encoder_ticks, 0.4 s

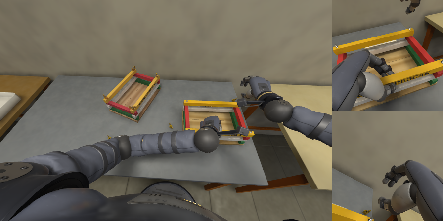R joints 73 66 -94 116 -3 -48 93, 614 -268 198, 57 3 -82, 82 4 58, 30, tips 15 24 124, 24 69 125, 6 69 126, -10 40 66, -21 39 60. L joints 34 1 -72 109 -5 -87 96, 418 -172 109, 10 -50 -86, -99 -15 -3, 13, tips 15 -32 124, 24 -60 125, 6 -60 125, -10 -43 56, -22 -42 51. Torso joints 742. Base. Camera 122 13 624, 58 11 -81, 18 -98 0
2881,2794,984,3365,2014,1505,3104,30,15,24,124,24,69,125,6,69,126,-10,40,66,-21,39,60,2431,2056,1227,3283,1993,1058,3140,13,15,-32,124,24,-60,125,6,-60,125,-10,-43,56,-22,-42,51,742,0,0,2048

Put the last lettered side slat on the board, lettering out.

2881,2794,984,3365,2014,1505,3104,30,15,24,124,24,69,125,6,69,125,-10,40,66,-21,39,60,2428,2059,1228,3281,1994,1065,3141,20,15,-28,124,24,-64,125,6,-64,125,-10,-43,56,-21,-41,51,742,0,0,2048
